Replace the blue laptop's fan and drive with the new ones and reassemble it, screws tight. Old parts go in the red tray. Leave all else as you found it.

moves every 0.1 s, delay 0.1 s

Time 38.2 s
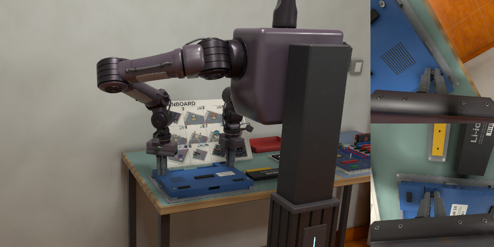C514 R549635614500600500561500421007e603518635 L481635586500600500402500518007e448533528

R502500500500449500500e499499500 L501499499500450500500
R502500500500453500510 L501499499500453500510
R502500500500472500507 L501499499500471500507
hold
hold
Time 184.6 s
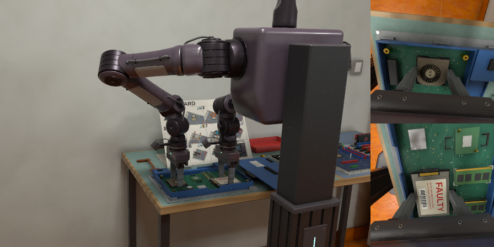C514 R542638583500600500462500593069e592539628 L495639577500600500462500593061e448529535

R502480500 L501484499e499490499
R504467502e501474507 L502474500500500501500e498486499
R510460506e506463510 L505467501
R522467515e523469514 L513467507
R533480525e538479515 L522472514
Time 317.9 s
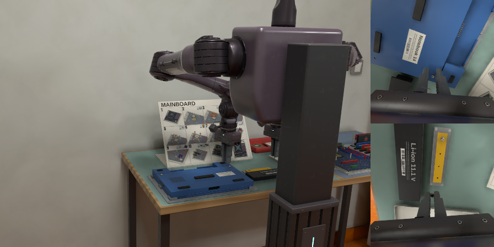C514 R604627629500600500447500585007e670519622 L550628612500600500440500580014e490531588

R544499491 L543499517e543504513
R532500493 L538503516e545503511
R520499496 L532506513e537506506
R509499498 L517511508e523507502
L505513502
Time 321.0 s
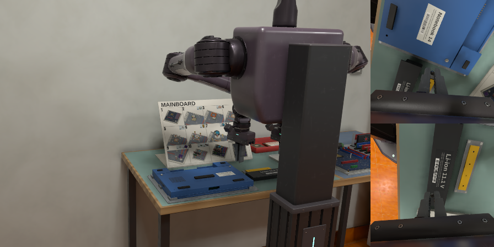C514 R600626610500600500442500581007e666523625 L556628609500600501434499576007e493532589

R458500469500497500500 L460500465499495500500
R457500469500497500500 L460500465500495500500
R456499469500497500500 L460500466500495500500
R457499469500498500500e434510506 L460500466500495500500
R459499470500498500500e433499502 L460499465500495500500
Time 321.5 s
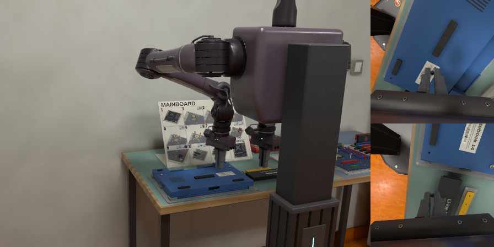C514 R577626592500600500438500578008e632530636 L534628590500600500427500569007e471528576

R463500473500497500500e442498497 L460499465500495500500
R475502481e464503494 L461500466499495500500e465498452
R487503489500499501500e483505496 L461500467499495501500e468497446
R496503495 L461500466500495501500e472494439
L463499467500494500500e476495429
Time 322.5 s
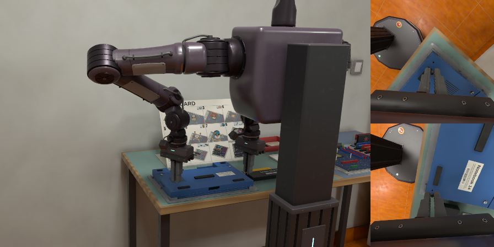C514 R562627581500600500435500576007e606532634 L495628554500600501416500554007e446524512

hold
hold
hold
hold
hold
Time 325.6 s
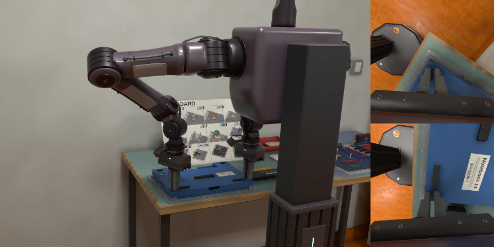C514 R563634581500600500453500588007e607537633 L494634553500600501429499571007e446526509

R501500499500547500500e503505499 L501500499499546500500
R501500499500547501500e499498500 L501500499500547500500
R501500499500543500510 L501500499500544500510
R501500499500526500507 L501500499500526500506
hold
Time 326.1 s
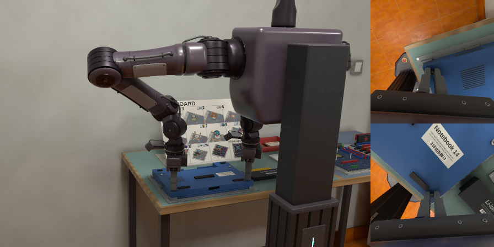C514 R563634581500600500533500594007e609540633 L493634553500600500505500600008e446526509

hold
R501500499500496500500 L501499500500496500500
R501500500500478500500 L501499500500478500500
R501500500500458500500e493487502 L501499500500458500500e500499503
R501499500500449500500 L501500499500450500500
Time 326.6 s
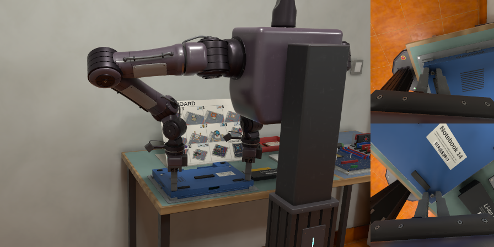C514 R563635581500600500503500600014e607538633 L494635553500600500474500596013e446526509

R501499500500448500500 L501500499500448500500
R502500500500448500500e491484502 L501499499500448500500
R502500500500452500486 L501499499500452500486
R501499500500470500500 L501499499500469500500
R501499499500493501500 L501499499500492500500
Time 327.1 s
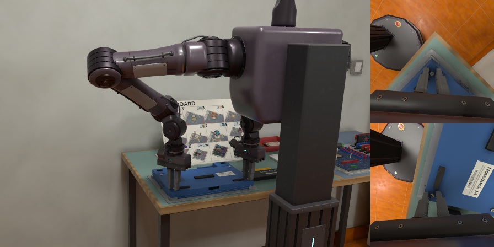C514 R563635581501600500428500570014e603532633 L493635553500600500411500546013e446526509

R501499499500520501500 L501499500500521500500
R501500499500542500500e508512500 L501499500500543500500
R502500499500551500500 L501500500500551501500
R502500499500553500500e509514499 L501500500500553501500e499498506
R502500499500553500500 L501500500500553500500
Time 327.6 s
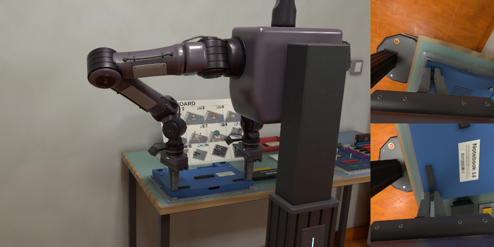C514 R563634581500600500480500598007e606536633 L493635553500600500452500588007e446526509

R502500499500549500510 L502500500500549500510
R501500499500530500507 L502500499500529500507
L502500499500509500500
hold
R501500499500496500500 L501500499500496500500
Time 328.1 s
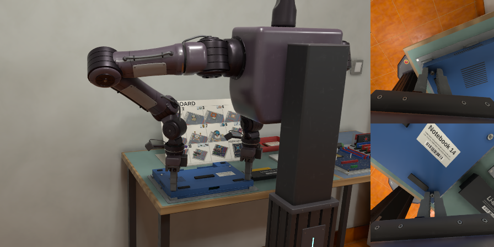C514 R563634581500600500536500593010e609541632 L493635553500600500507500600016e446526510

R501500499500477500500e496492502 L500499499500478500500
R501499500500458500500 L500499499500458500500
R501499500500450500500 L501499499500449500500
R501500500500448500500e491484503 L502499498500448500500
R501500500500448500500 L502499499500448500500
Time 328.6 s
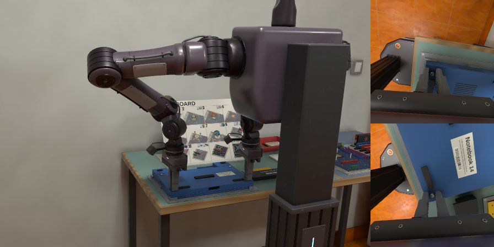C514 R563634581500600500474500596014e607537633 L493635553500600500446500584014e446526509

R501499500500452500486 L502500499500452500486e500500503
R501499500500469500500 L501500500500470500500
R501500500500492500500 L501499500500493500500
R501500499500521501500 L501499499500520500500
R502500499500543501500e509511500 L501499500500542501500
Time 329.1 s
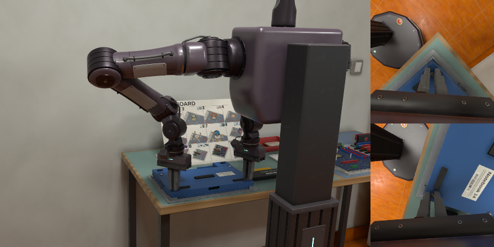C514 R563634581500600500430500571008e603531633 L494635553500600500412500548008e446526509

R502500499500552500500 L501499500500551501500
R501500499500553500500 L501499500500553500500
R501500498500553500500e509514498 L501499500500553500500e498497503
R501500498500549500510 L501499499500549500510
R501500499500529500507 L501499499500530500506
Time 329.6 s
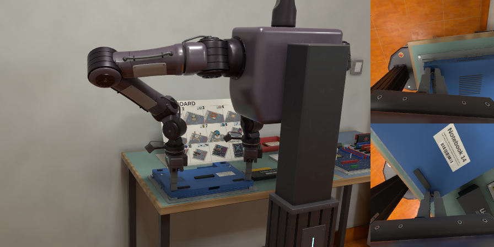C514 R563634581500600500520500598007e608539633 L493635553500600500490500599008e446526510

hold
R501500499
R501500499500496500500 L501499498500496500500
R501500499500478500500 L501499499500477500500
R501499500500458500500e494488503 L501499499500458500500
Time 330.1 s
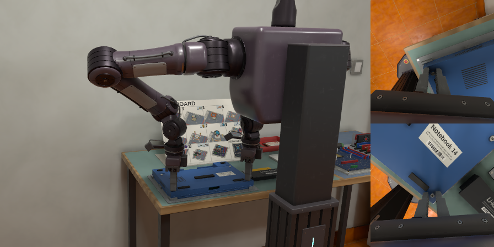C514 R563635581500600500529499596014e609541632 L493635553500600500500500600014e446525510

R501499500500450500500 L501499499500450500500
R501500501500449500500e491484502 L502499499500448500500
R501500500500448500500 L502499499500448500500
R501499500500451500486 L502500499500451500486
R501499500500469500500 L501500499500469500500
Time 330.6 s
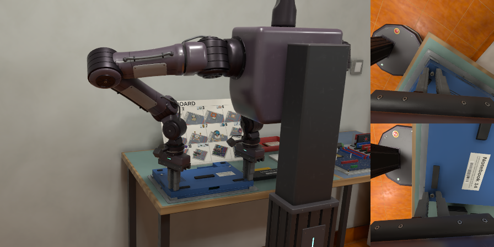C514 R563635581500600500439500579014e604534633 L494635553500600500418500558014e446526509

R501500499500493500500 L501499500500493500500
R501500499500521500500e504504500 L501499500500521500500e499498505
R501499499500542501500 L501499500500542500500
R502499499500551501500e511513500 L501499500500551500500
R502500499500553500500 L501499500500553500500
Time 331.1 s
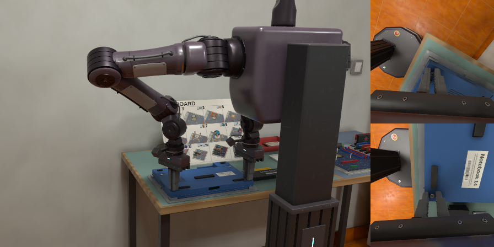C514 R563634581500600500461500592014e605534633 L493635553500600500435500576007e446526509

R501500499500553500500 L501500500501553500500
R501500498500549500506e508512499 L502500500501549500510
R501500499500529500500 L502500499500530501507
R501500499
hold
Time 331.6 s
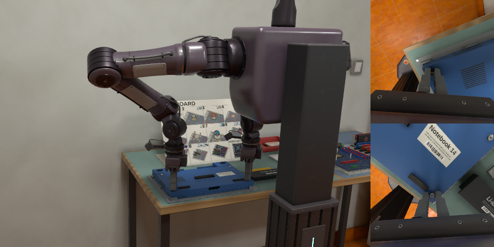C514 R563634581500600500536499593014e609541632 L493635553500600500507500600007e446526510

R501500499500496501500 L502500498500495499500
R501499499500478500500 L501500499500477500500e499499501
R501499500500458500500 L500499499500458500500
R501500501500450500500 L500499499500450500500
R501500500500449500500e491485502 L501499499500448500500
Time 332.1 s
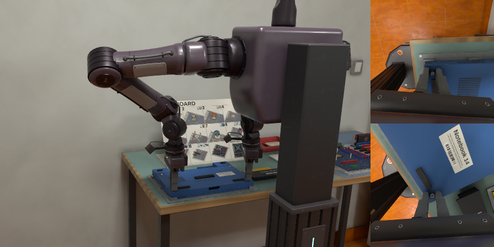C514 R563635581500600500493500600014e608538633 L493635553500600500464500593014e446526509

R501499500500448500500 L502499499500448500500
R501499500500451500486 L502499499500452500486
R501499500500469500500 L502499500500470500500e499498505
R501500500500489500500 L502500499500489500500
L501499500
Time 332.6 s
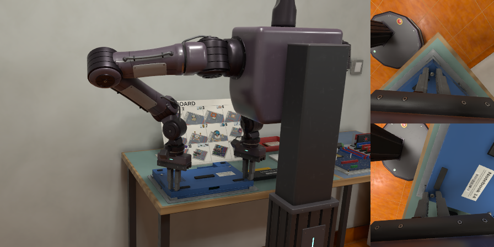C514 R563635582500600500425500566014e603532633 L494635553500600500409500542008e446526509

R501499499
R501499499
hold
hold
hold
R501499499500522500500e503504500 L501500499500522500500
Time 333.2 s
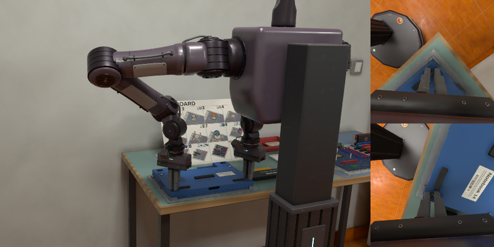C514 R563635582500600500425500566008e603532633 L494635553500600500409500542007e446526509

R501499498500545500500 L500500500500545500500
R501499498500552501500 L501500500500552501500
R501499498500553501500e510513499 L501500500500553501500
R501499498500553500500 L501500500500553500500
R501499498500549500510 L501500499500549500510
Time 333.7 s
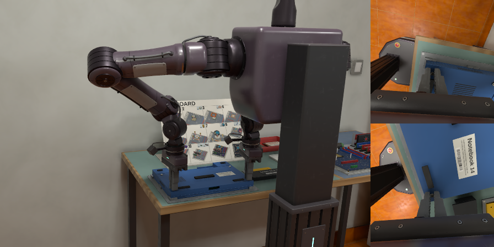C514 R563635581500600500490500600008e607537633 L493635553500600500462500592007e446526510

R501499499500530501506 L501500499500530500507
R501499499
hold
R501499499500496500500 L501500498500495500500
R501499500500477500500 L501499499500477500500
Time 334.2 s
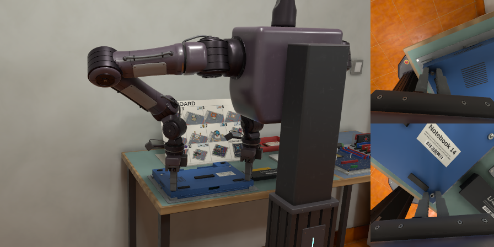C514 R563635581500600500536500593018e609541632 L493635553500600500507500600014e446526510

R501500501500458500500e493486503 L501499500500458500500
R501500500500450500500 L501499500500450500500
R501499500500448500500 L501499499500448500500
R501499500500448500500e490484501 L502499499500448500500e500499501
R501500500500452500486 L502500498500452500486
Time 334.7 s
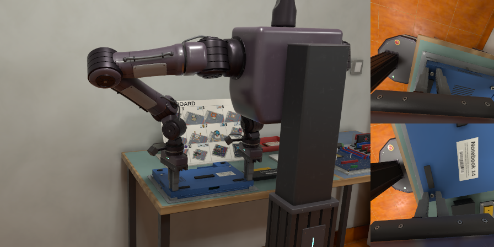C514 R563635581500600500464500593014e606536633 L493635553500600500438500578014e446526509

R501500500500470500500 L502500499500470501500
R501499499500492500500 L501499500500492501500
R502499499500520500500 L501499500500520500500
R502500499500543500500e508513499 L501499500500543500500
R502500499500552500500 L501499500500552500500
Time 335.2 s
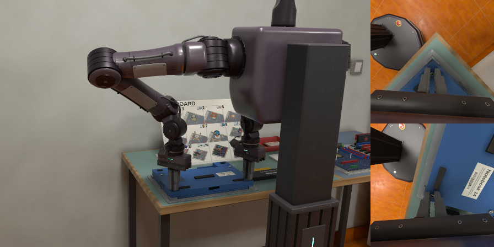C514 R563634581500600500436500576008e604533633 L493635553500600500416500554008e446526509

R502500499500553500500 L501499500500553500500
R502500499500552500500e508513498 L501500500500553500500e499497503
R501500498500548500510 L501500499500549500510
R501500498500530500507 L501499499500529500507
L501499498500509500500
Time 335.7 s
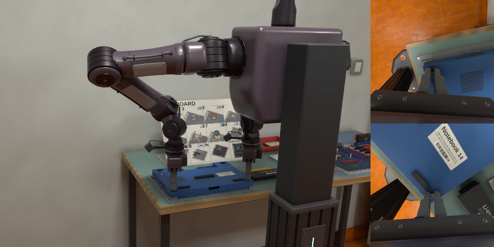C514 R563634581500600500527500596008e609540632 L493635553500600500499500600007e446525510

hold
R501500499500496500500 L501500498500496500500
R501499501500477500500 L501500500500477500500
R501500501500458500500e493487503 L501500500500458500500
R501500500500450500500 L501499500500450500500
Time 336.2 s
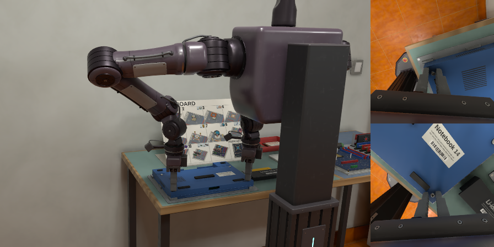C514 R563634581500600500521500598015e609540632 L493635553500600500492500600014e446526509

R501499500500448500500 L501499499500448500500
R501499500500448500500e491483502 L502499499500448500500e499499502
R501499500500452500486 L502499498500452500486
R501499500500470500500 L502499499500470501500
R501500499499492500500 L502500499500492500500
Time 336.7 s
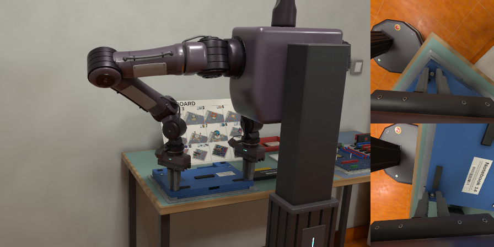C514 R563634582500600501432500573015e603532633 L493635553500600500414500551014e446526509

R501500499500520501500 L501499500500520500500
R501500499500543501500e509511500 L500499500500542500500
R501500499500552500500 L501499500500551500500
R501500499500553500500 L501499500500553500500
R501500498500553500500 L501499500500554500500
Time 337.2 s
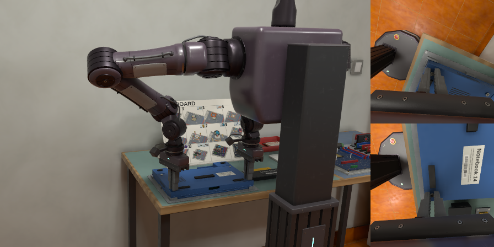C514 R563634581500600500470500595007e606536633 L493635553500600500443500582008e446526509

R501500498500549501510e508512498 L502499500500549500510e499498504
R501500499500530501507 L502499499501529500506
R501500499
L502499498500501500500
R501500499500495500500 L501499500500496501500
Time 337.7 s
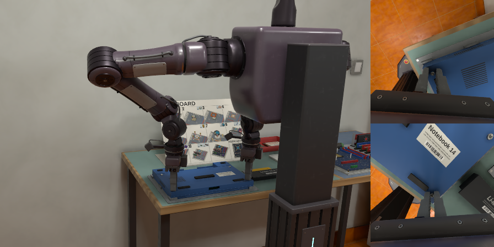C514 R563634581500600500536500593010e609541632 L493635553500600500507500600015e446525509

R501500500500477500500 L500500500500477500500
R501500500500458500500 L501500499500458500500
R501499500500450500500e491485502 L501499499500450500500
R501499500500448500500 L502499499500448500500
R502500500500448500500 L501499499500448500500
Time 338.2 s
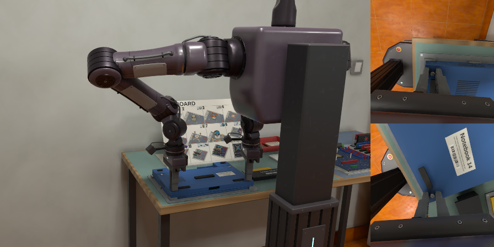C514 R563635581500600500483500599014e607537633 L493635553500600500455500589014e446526509

R501500500500452500486e490485501 L502500498500452500486e500499502
R501499500500470500500 L502499499500469500500
R501499500500492500500 L501499500500492500500
R501499499500520500500 L501499500500521500500
R502500499500543500500 L500499500500543500500
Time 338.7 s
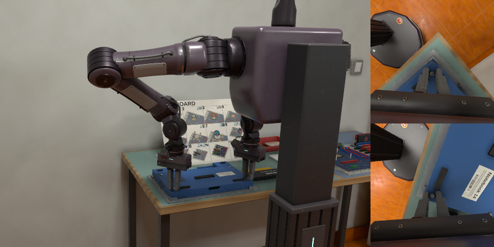C514 R563635581500600500426500568014e603531633 L494635553500600500410500543014e446526509

R502500499500551500500e510515499 L501499500500551500500
R501500498500553500500 L501499500500552501500
R501500498500553500500 L501499500500553500500
R501500498500549501510e507512498 L501499500500550500510e499497503
R501500498500529501507 L501499499501530500506
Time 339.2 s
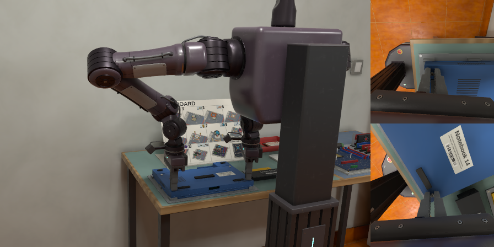C514 R563634581500600500510500599007e608540633 L493635553500600500481500598008e446526510

R501500498500509500500
hold
R501500500500496500500 L501500499500495500500
R501500501500478500500 L501500500500477500500
R501499501500458500500 L501499500500458500500
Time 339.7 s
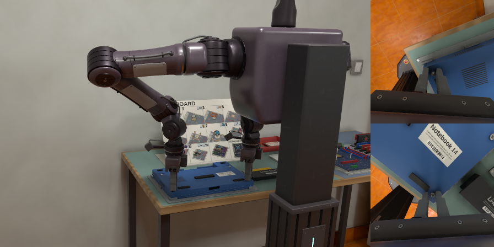C514 R563635581500600500533500594014e609541632 L493635553500600500505500600014e446525509

R501499500500450500500e491485502 L501499499499450500500
R501499500500448500500 L502499498500448500500
R501500500500448500500 L502500498500448500500
R501500500500452500486e491485501 L502500499500452500486
R501499500500469500500 L501499499500470500500
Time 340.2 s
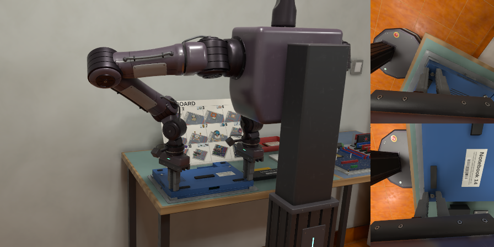C514 R563635581500600500446500584014e605534633 L493635553500600500424500565014e446526509

R501499500500488500500 L501499500500488500500
hold
R501500499
hold
hold
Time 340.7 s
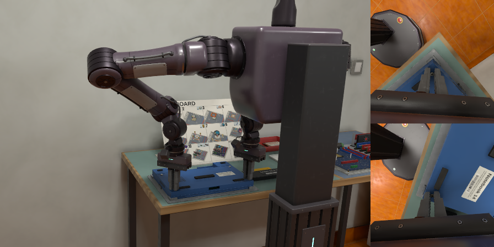C514 R563635582500600500425500566007e603531633 L494635553500600500409500541008e446526509

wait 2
R501500499500523500500 L500499499500523501500
R502500499500545500500 L500499500500545501500
R502500499500552501500e511514500 L500499500500552501500e499498504
R502500498500553501500 L501499500500553500500
R502500498500553500500 L501499500500553500500
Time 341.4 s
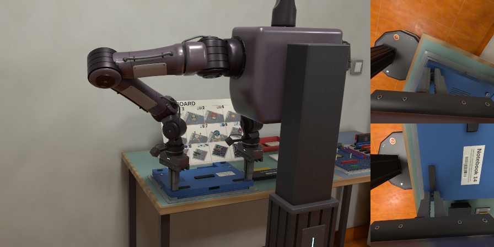C514 R563635581500600500470500595007e606536633 L493635553500600500443500582008e446526509

R501500498500549500510e508512499 L501500499500549500510
R501500498500530500507 L501500499500530500506
hold
hold
R502500499500496500500 L501500499500496501500
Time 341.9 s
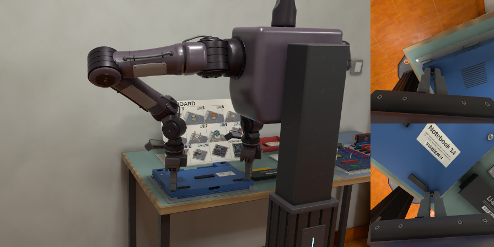C514 R563634581500600501536499593013e609541632 L493635553500600500507500600014e446526510

R501499500500477500500 L501499500500477501500
R501500501500458500500 L501499499501458500500
R501500500499450500500e493485503 L501499499501450500500
R501499500500448500500 L502499498500448500500
R501499500500448500500 L502499499500448500500e499499503
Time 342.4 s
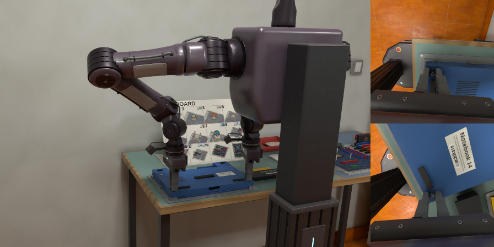C514 R563635581500600500483500599014e607537633 L493635553500600500455500589013e446526509

R501500500500451500486 L502500499500451500487
R501500501500469500500 L501500500500469500500
R501499500500493500500 L501499499500493500500
R501499499500521501500e504504500 L501499499500521500500
R501499498500543501500 L501499499500543500500
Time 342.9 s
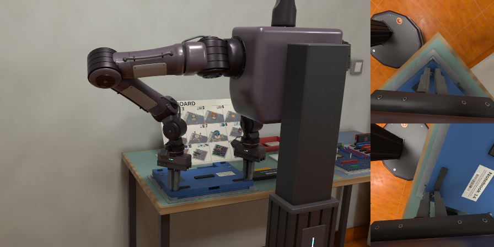C514 R563635582500600500427500568008e604532633 L494635553500600500410500543008e446526509

R501499498500551500500 L501499499500551500500
R501499498500552500500e508514498 L501499499500553500500
R501499498500553500500 L501499499500553500500
R501499498500549501510 L501499499500549500510e500498505
R501499499500530501506 L501499499500530501507
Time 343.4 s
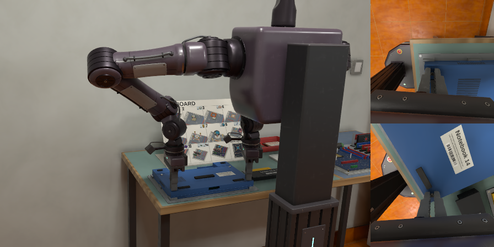C514 R563635581500600500510500599008e608540633 L493635553500600500481500598007e446526509

hold
hold
R501500499500496500500 L501499500500496500500
R501500500500478500500 L501499500500477500500
R501500501500458500500e492485503 L501500499500458500500
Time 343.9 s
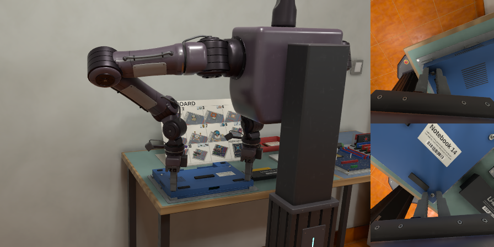C514 R563635581500600500534500594014e610542632 L493635553500600500505500600014e446525510

R501499500500449500500 L501500499500450500500
R501499500500448500500 L501499499500448500500
R501500500500448500500 L502499498500448500500
R501500500500451500486e490485501 L502499499500451500486
R501499500500470500500 L501499499500470500500
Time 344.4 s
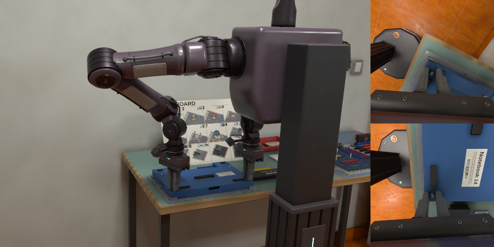C514 R563635581500600500446500584014e605534633 L493635553500600500424500565014e446526509

R501499499500493500500 L501499500500493500500
R501500499500521500500 L501500500500520500500e499497505
R502500499500543500500 L501500500500542500500
R502500499500551500500 L501500500500552500500
R502500499500553500500e509515498 L501500500500554500500
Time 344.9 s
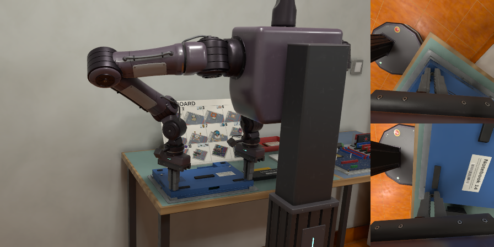C514 R563635581500600500452500588007e605535633 L493635553500600500428500569007e446526510

R501500498500553500500 L501500500500553500500
R501500498500549500510 L502500500501549500510
R501500499500530500507 L502500499501530500507
hold
hold
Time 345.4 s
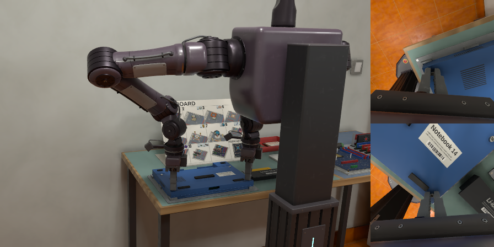C514 R563635581500600500535500594007e610542632 L493635553500600500506500600007e446526509

R502500499500496500500 L502500498500496500500
R501500499500477501500e496491502 L501500498500477500500
R501500500500457501500 L501499499500458500500
R501499500500450500500 L501499499500450500500e500499503
R500499500500449500500 L501499500500448500500
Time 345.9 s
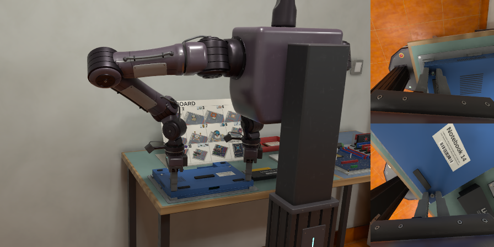C514 R563635581500600500503500600014e608539633 L493635553500600500474500596014e446526509

R501499500500448500500 L502499500500448500500
R501499500500451500486e489483501 L502500498500451500486
R501500500500469500500 L502500498500470500500
R501500499500493500500 L501499500500493500500
R501499500500521500500 L501499500500520500500
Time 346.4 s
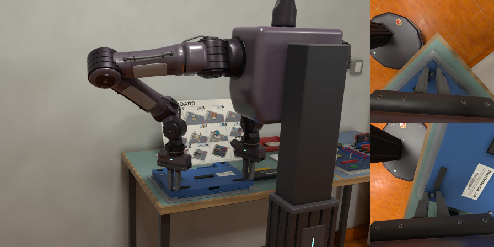C514 R563635581500600500426500567014e603532633 L494635553500600500410500543010e446526509

R502499500500543500500 L501499500500542500500
R502500499501551501500 L501499500500552500500
R502500499501552500500e508513498 L501499500500553500500e498498504
R502500498500553500500 L501499500500553500500
R501500498500549500510 L501499500500549500510
